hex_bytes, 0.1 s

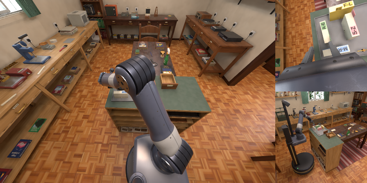R -207 567 533, -5 81 59, 100 1 7, 52. Base. Head 1 51. Camera 1598, 0 78 62, 100 0 0

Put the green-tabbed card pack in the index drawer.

8278538C67F382480885F800800800800800
